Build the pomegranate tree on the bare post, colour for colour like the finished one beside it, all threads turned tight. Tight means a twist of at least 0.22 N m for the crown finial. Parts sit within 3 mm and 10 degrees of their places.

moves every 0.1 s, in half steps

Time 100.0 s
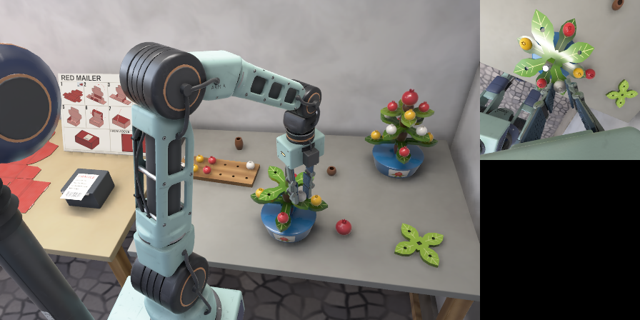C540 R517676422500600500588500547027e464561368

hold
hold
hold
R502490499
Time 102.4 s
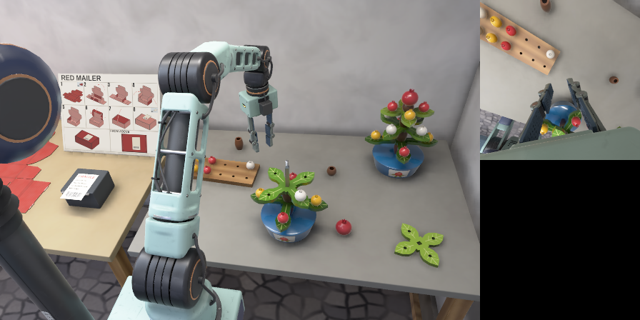C540 R493684486500600499588500547037e465582408

R449572560
R455570552
R467562539
R481548524
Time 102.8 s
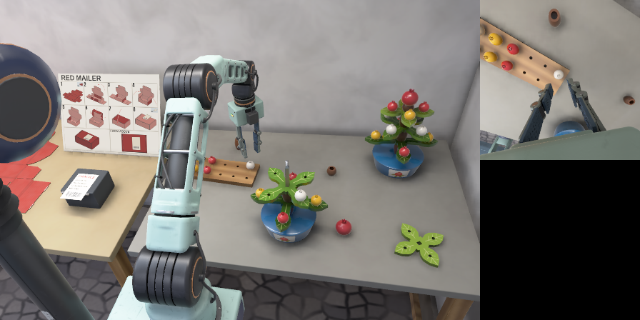C540 R484699497500600499588500547037e463593419

R492530509
R497514503
R500504500
hold
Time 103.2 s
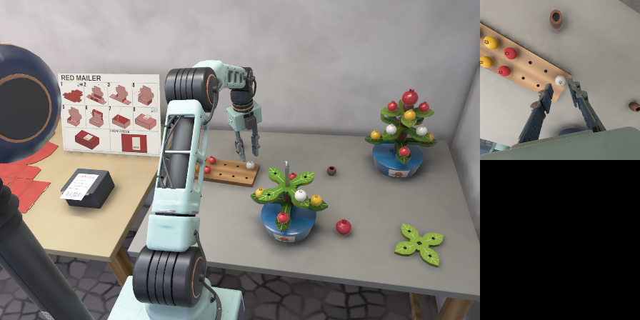C540 R483703498500600500588500547037e463595421

hold
hold
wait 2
R502516499
R503534500
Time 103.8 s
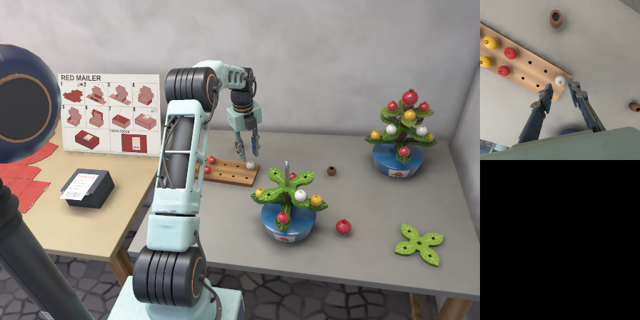C540 R483704498500600500588500547037e463595421

R501546502
R498546501
R499534498
R500522500
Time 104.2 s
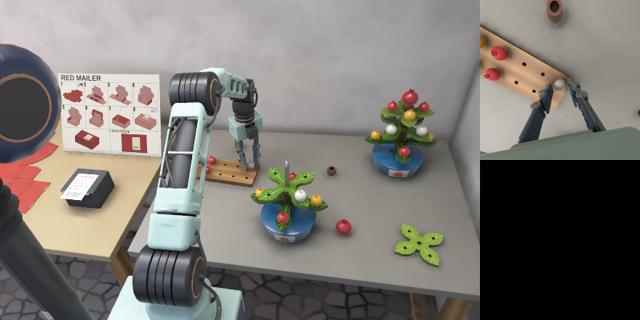C540 R483713498500600500588500547037e463599423

hold
hold
R500498500500500500483
R500500500
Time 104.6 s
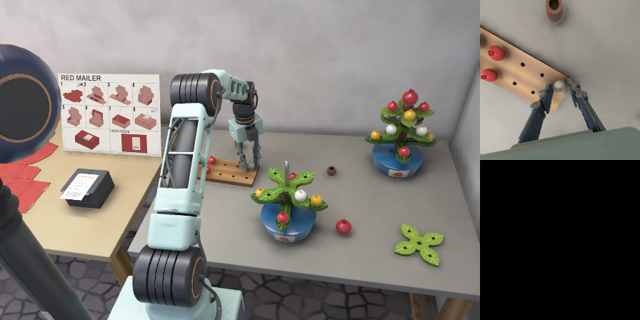C540 R483714498500600500588500547037e464600424

hold
hold
hold
hold
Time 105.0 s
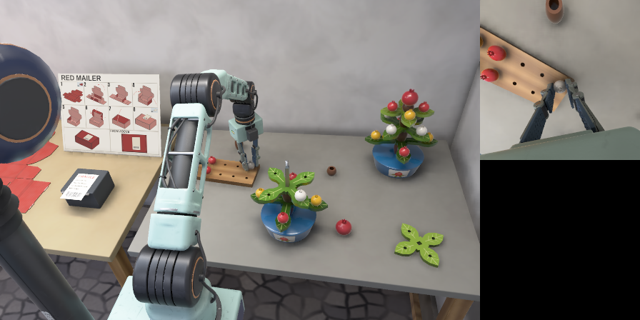C540 R483714498500600500588500547027e464600424

R500498500500500500492
R500484500
R500464497
R502438493
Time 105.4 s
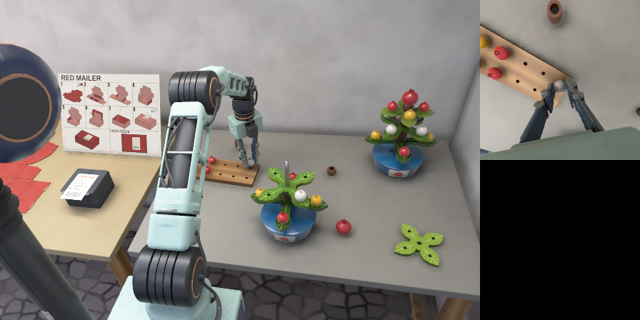C540 R483709498500600500588500547027e463598423

R505420485
R512412468
R519414452
R524422437
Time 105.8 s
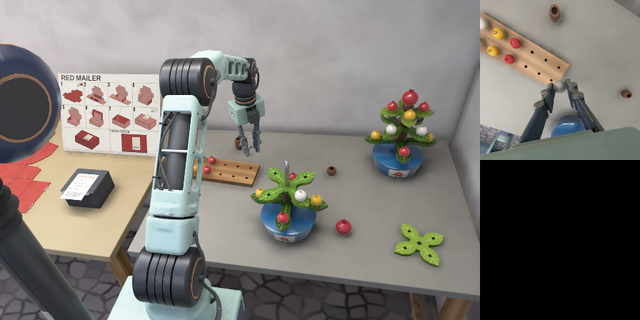C540 R486691490500600501588500547027e463587413

R529426427
R531436420
R531444417
R533448413
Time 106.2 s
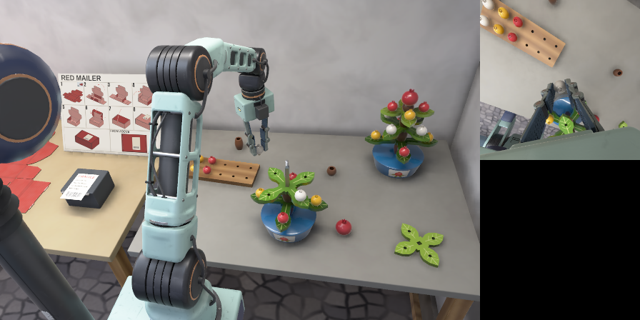C540 R493677473500600501588500547027e463574398

R535450412
R536454410
R534460415
R528474428
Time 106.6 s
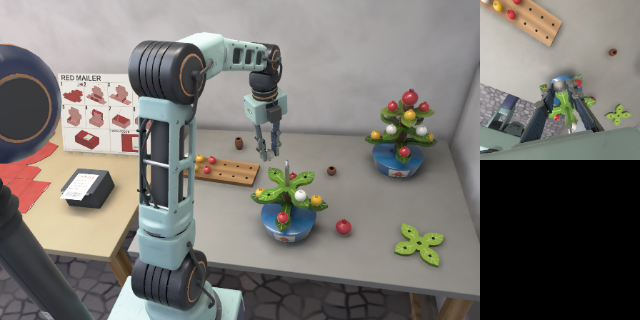C540 R500667454500600501588500547027e463565382

R522488443
R514502467
R505510488
R502510499
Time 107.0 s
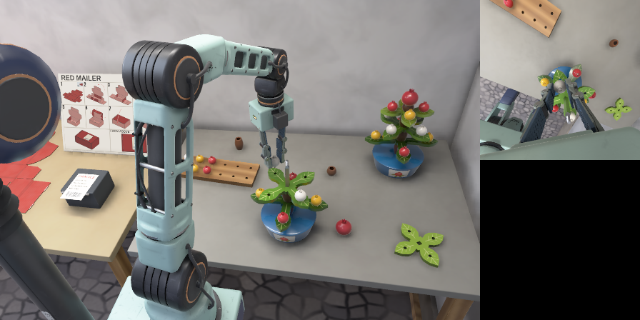C540 R503668448500600500588500547027e462563377

hold
hold
hold
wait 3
R498516501
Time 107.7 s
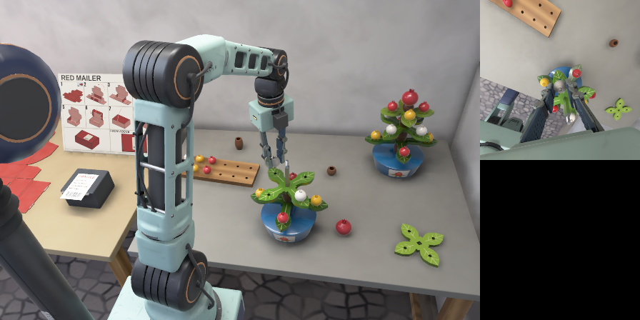C540 R503668448500600500588500547027e462563377

R498532501
R498534501
R499528498
R500522500
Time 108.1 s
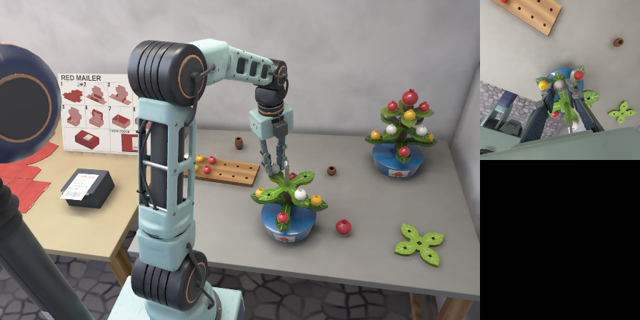C540 R502675448500600500588500547027e463564380

R500518500
hold
hold
hold
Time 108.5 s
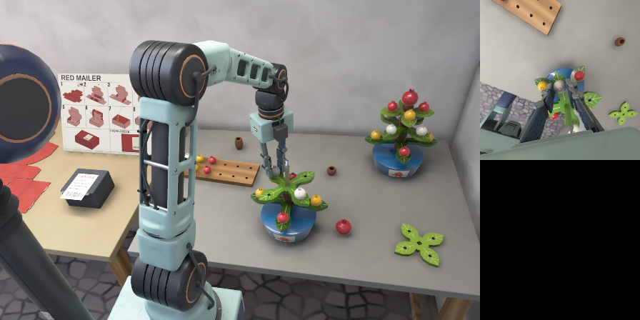C540 R502677448500600500588500547027e463565380

hold
R500506503
R500508503
R500508503
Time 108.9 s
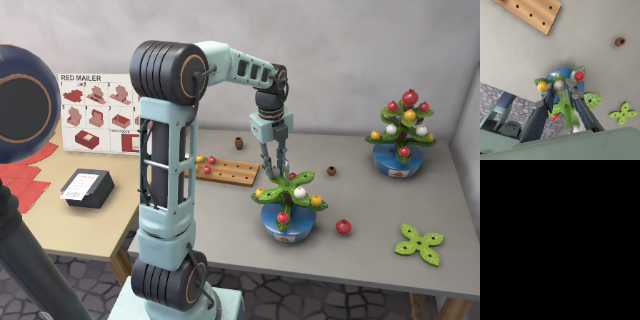C540 R502677448500600500588500547027e464565381

hold
hold
R498506501500500500510
hold
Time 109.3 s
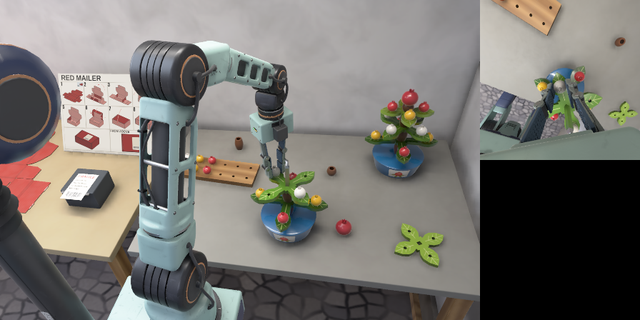C540 R502677448500600500588500547029e464565381

hold
hold
R502490499
R502472499
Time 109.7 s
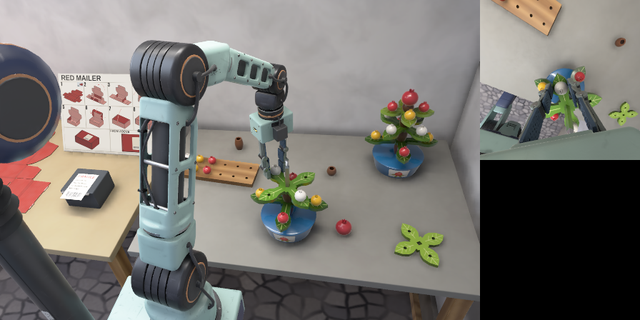C540 R502676448500600500588500547037e463565381

R497462505
R488466516
R469480538
R450500562
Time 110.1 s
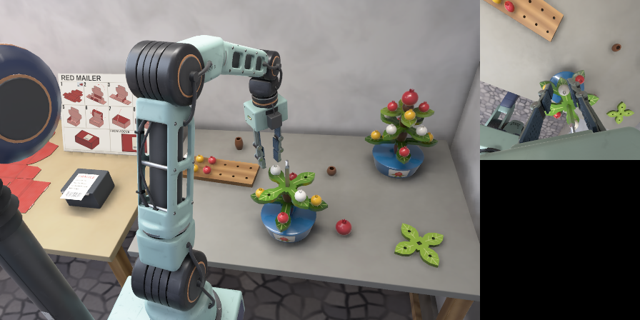C540 R498670454500600500588500547037e462564380

R438516578e486520551
R433526585e483524560
R433528582
R432530580503500500500
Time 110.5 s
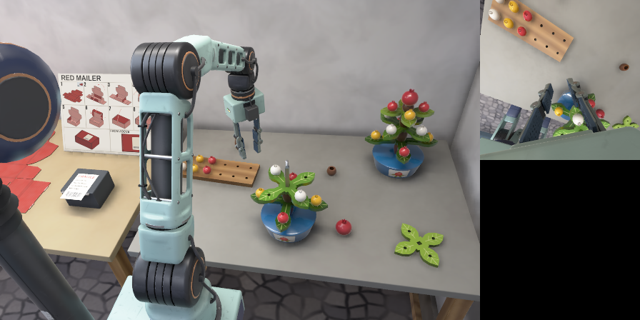C540 R485675469500600499588500547037e459570393

R428532576
R421532571
R418532564
R414532559
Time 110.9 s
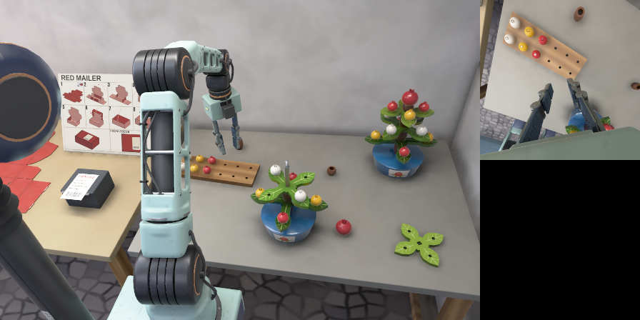C540 R469682484500600499588500547037e455577405

R408532553
R406532547
R402532540
R401532536
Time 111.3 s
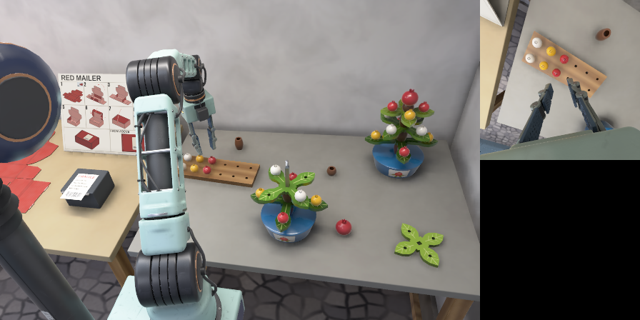C540 R445690496501600499588500547037e447585413

R403534531
R400538531
R413540528
R433540521
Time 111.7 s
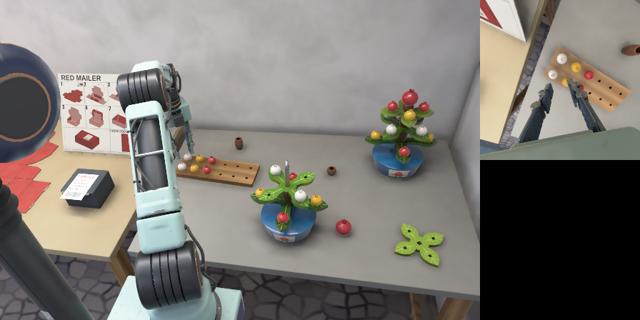C540 R426698502501600499588500547037e438594420

R459532514
R480524507
R494514502
hold
